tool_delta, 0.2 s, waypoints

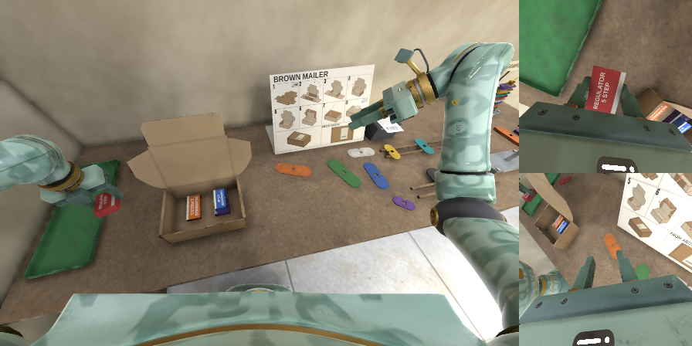R 260 301 389, -66 73 19, 43 17 89, 39. L -443 452 228, -6 99 10, 86 0 52, 51. Base. Head 0 54. Camera 567, 0 81 58, 100 0 0

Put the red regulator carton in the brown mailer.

R500500501499500501500 L430597492496509517497 B500500500 E501500
